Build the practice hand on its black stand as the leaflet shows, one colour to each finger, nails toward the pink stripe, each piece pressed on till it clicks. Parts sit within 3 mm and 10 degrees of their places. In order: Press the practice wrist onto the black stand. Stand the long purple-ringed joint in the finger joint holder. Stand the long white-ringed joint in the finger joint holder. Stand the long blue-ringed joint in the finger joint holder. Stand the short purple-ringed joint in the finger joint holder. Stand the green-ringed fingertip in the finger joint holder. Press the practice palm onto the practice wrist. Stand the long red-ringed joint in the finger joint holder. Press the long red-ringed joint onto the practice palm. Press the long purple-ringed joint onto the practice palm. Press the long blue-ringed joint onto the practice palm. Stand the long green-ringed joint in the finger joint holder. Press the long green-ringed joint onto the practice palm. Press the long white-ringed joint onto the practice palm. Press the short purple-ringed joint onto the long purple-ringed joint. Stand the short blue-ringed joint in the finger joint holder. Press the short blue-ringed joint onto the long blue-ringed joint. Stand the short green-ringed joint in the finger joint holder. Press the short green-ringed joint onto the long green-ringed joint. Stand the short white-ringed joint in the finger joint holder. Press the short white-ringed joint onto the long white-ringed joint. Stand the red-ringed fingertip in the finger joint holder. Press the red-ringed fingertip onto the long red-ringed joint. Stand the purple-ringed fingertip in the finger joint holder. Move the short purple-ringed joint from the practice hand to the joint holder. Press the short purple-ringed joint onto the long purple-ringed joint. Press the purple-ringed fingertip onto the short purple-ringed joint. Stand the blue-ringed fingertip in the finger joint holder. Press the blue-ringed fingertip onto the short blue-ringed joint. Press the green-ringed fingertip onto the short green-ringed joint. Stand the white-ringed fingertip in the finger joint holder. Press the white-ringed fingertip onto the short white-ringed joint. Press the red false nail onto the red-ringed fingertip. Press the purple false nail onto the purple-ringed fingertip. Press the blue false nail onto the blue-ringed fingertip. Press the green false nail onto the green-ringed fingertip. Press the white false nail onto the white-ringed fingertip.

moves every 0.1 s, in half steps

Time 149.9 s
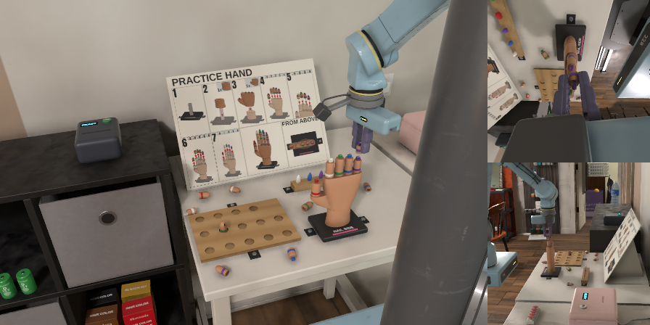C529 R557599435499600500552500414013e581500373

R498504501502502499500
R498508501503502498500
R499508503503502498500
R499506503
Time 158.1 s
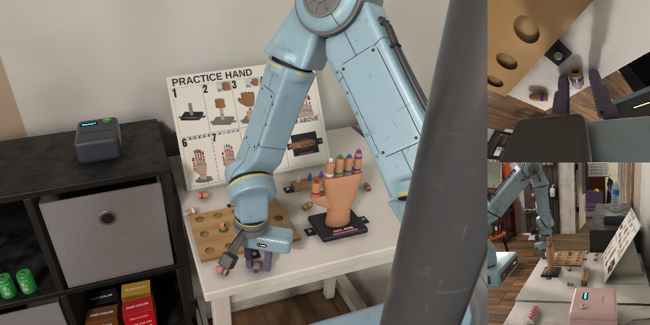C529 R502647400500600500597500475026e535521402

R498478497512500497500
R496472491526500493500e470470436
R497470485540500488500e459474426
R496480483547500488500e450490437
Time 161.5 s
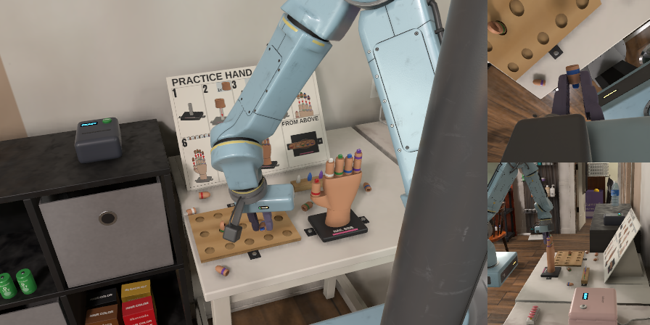C529 R506625405518598513598484487015e543509388

R516478521458490494500
R519478521456490495500
R521486525447486496500
R523496528438484497500
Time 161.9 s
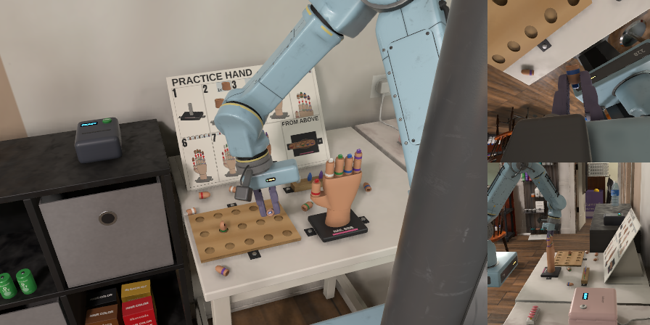C529 R510621410522595479598478503015e554514400

R525502534432484499500
R528504536427484502500e537592607
R530516538424486504500e525606605
R530540538424488504500
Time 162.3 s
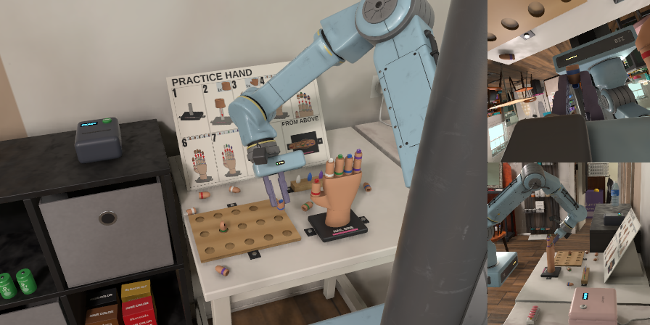C529 R516623418524572435597488523014e561532421

R524564530434488505500
R519580521451492506500
R512576511471496502500
R506550506488498500500
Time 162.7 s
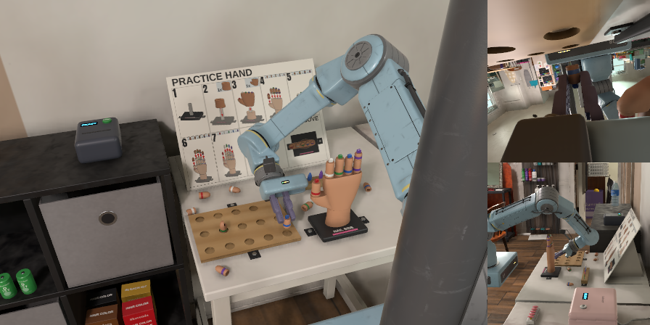C529 R519638422526549416596500529014e561557437

R503526501
hold
R500502500
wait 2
R501502502
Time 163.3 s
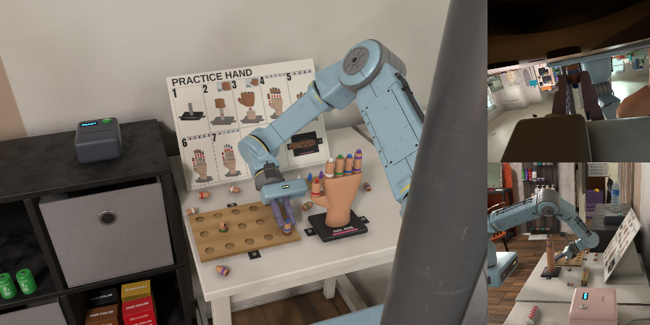C529 R519640422526549417596500530014e560560438

R501506504497500499500
R501512504
R501514502
R502512499
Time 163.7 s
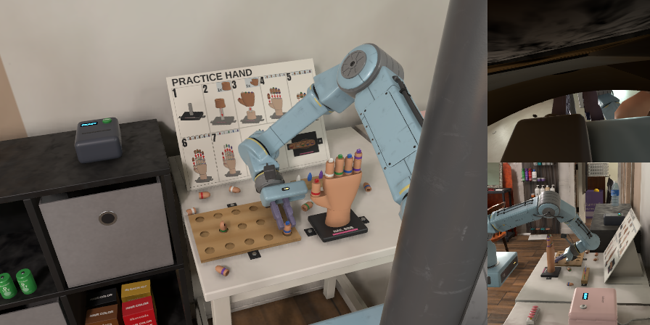C529 R520642423526548416596500530014e560562439

R500510500
R500506500
hold
hold
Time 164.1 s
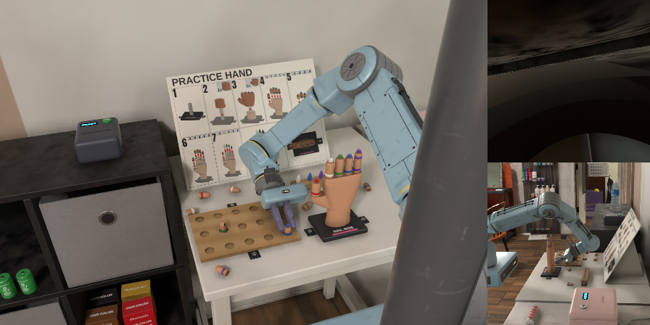C529 R520643423526548416596500530014e560563439

hold
R500500500500500500511
hold
hold
hold
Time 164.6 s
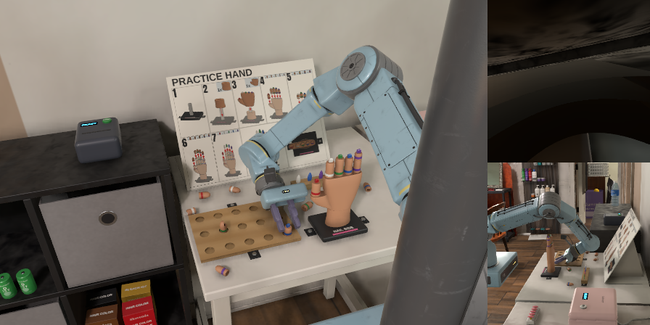C529 R520643423526548416596500530026e560563439

R497500499
R494500499
R494498499
R497492499
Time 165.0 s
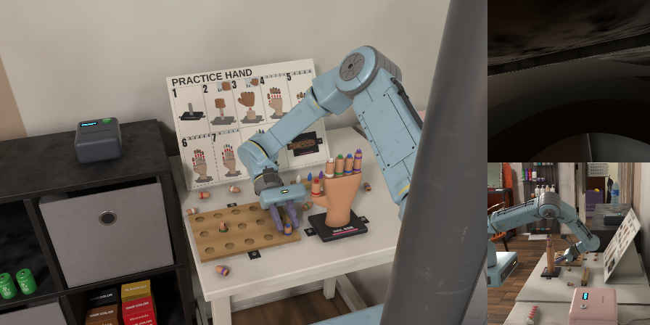C529 R519643423526548416595500530026e559563439

R499474503503502498500
R501452504511504495500e512454482
R499430506523510492500
R499414506538520485500
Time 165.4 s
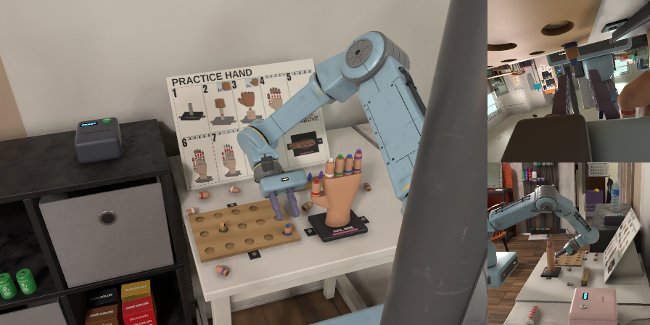C529 R519636423525552419596496527026e561553435

R500410507551528479500
R500420507560534478500
R499442506562540481500
R501464502560546485500e508408409
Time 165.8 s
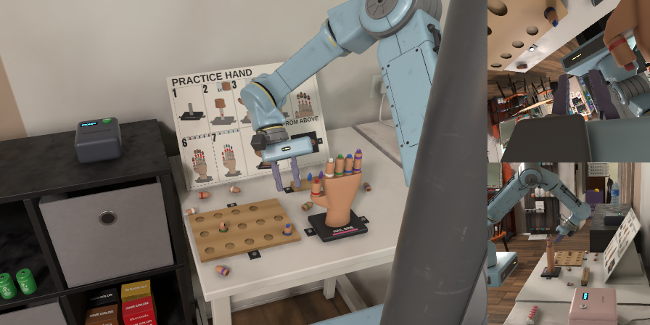C529 R519618425519577440597476499026e562526416

R501492502558550491500e506426417
R502516503558550493500e495442427
R501538502554548498500
R501560502547544503500
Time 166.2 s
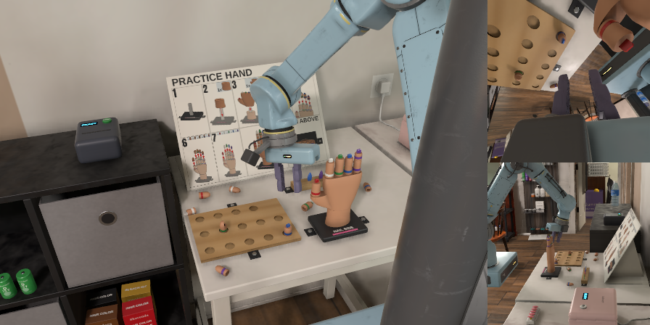C529 R519618425508596474586480454026e561513400

R501574502539540505500
R499576503528528506500
R501568502518518505500
R500544500
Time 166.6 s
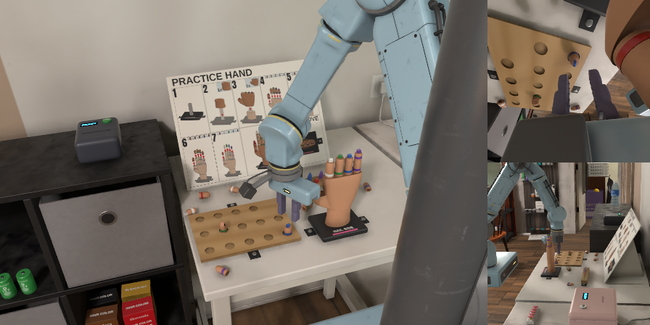C529 R519636426501600499571499429026e553514401

R500524500503502501500
hold
hold
hold
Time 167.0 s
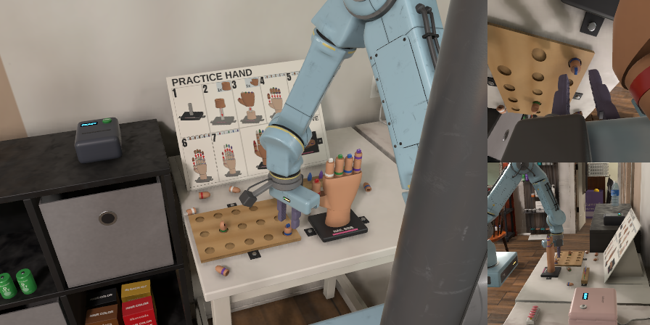C529 R519639425500600500570500429026e551516402

R502506499
R503512498500502500500
R503522498
R502530499
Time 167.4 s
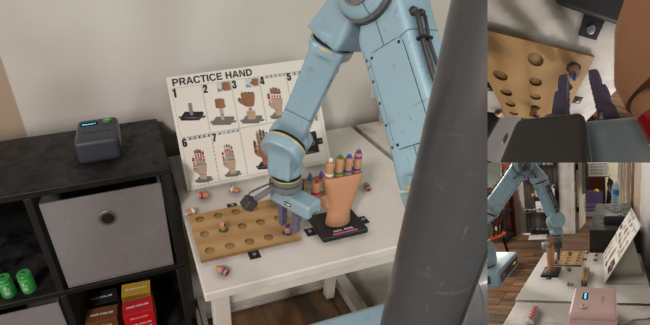C529 R520642425500600500569500428026e549517403

R500526500
R500516500
R500506500501500502500
hold
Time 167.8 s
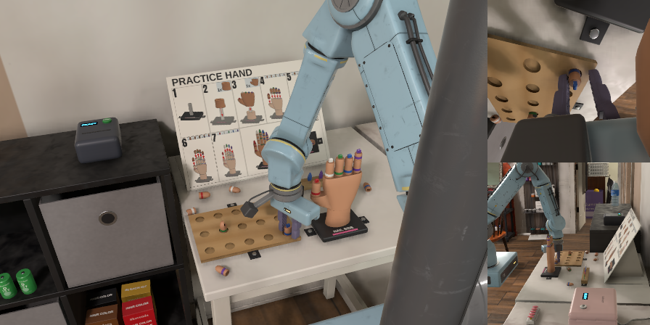C529 R520645425500600500569500428026e546519405

hold
R500500500500500500483
hold
hold
hold
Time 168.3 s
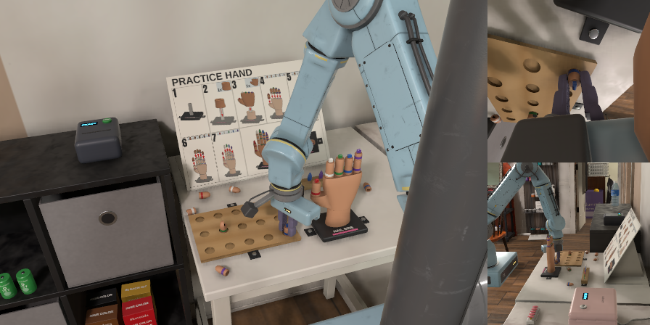C529 R520645425500600500569500428015e547519405

hold
hold
hold
R500494500
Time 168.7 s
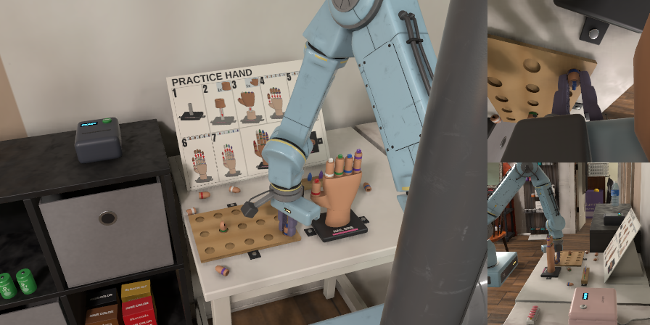C529 R520645425500600500569500428014e547519405

R500482500
R500458500
R500432500
R500410500
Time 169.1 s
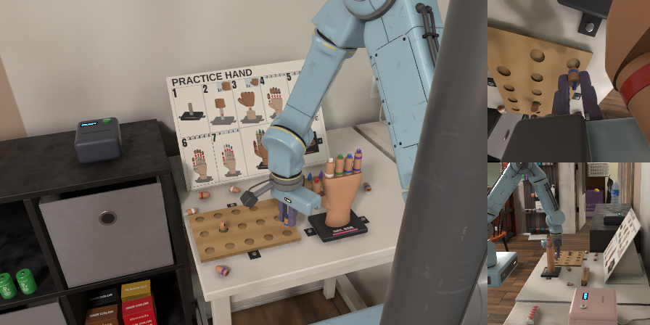C529 R520636425500600500569500428014e552514400

R500400500e551454438
R500396500e546458434
R504398502
R518398505500504500500
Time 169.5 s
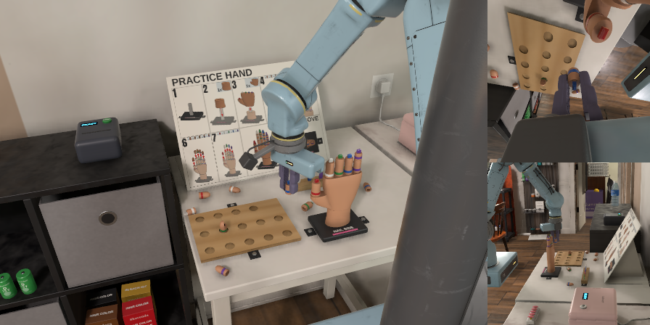C529 R520614425500600500569501428014e561504385

R537404509500508500500
R567424518498514501500
R590450525497518499500
R601476527499520498500
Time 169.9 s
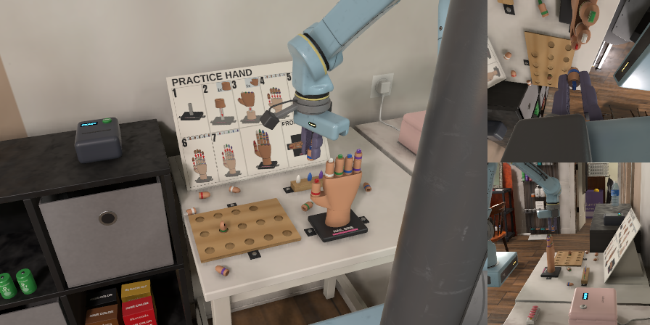C529 R534597429499600500562500422014e567499371

R598492527500520500500
R578500521500516500500
R553502516500510500500
R526504507502506499500
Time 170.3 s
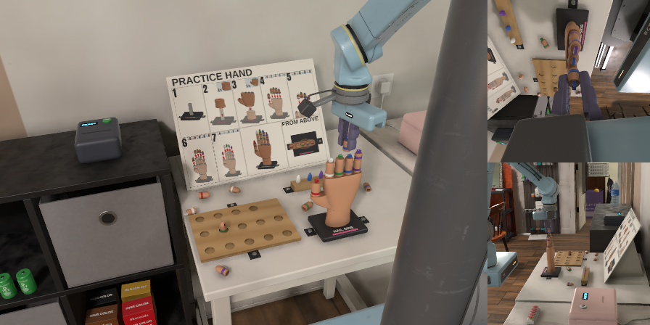C529 R551596434499600500553500415014e571499370

R509504503
hold
R500502500
hold
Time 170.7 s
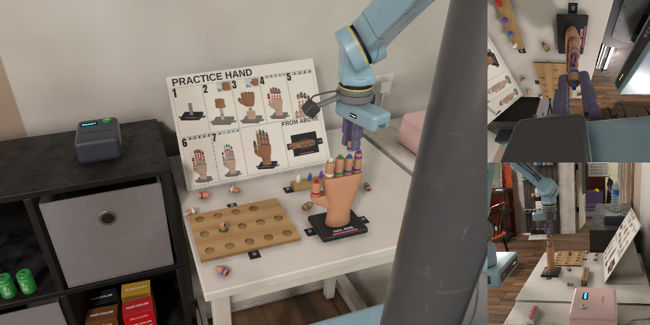C529 R552597434500600501552501414014e571499370

hold
R499502498499502498500
R499506498499504498500
R497508499
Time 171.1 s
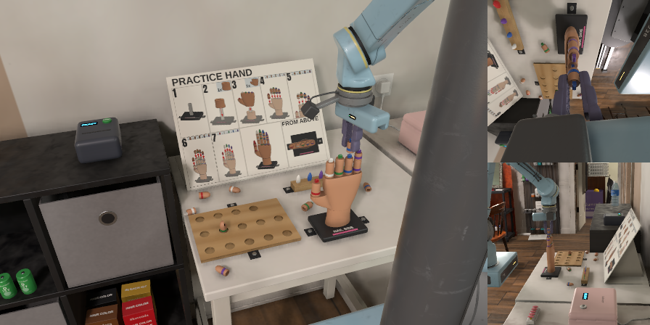C529 R552598434500600500550500414014e571499370

R500510500
R500512500
R500516500
R500518500
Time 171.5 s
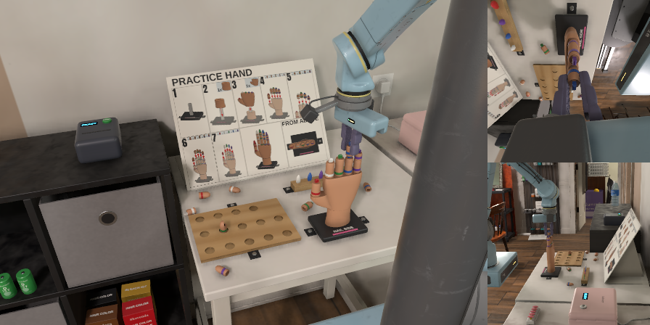C529 R551600434500600500550500413014e571499372

R500520500
R500518500
hold
R500510500
R500506500
R500502500
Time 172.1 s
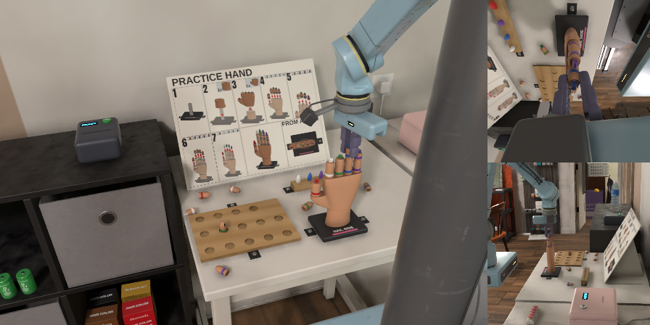C529 R551601434501600500550500413014e571499373

R502498499
hold
R500498500
hold
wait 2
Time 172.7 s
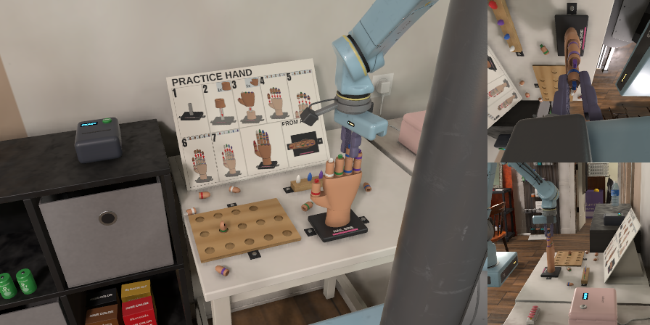C529 R551601434500600500550500413014e571499373

R500500500500500500510
hold
hold
hold
hold
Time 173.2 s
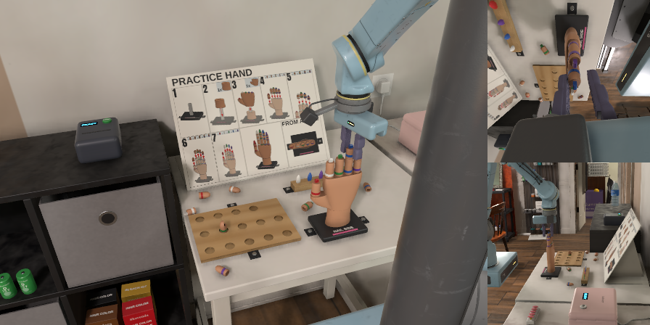C529 R551601434500600500550500413024e571499373

R499500503
R498498504
R498490504
R498476501498496501500
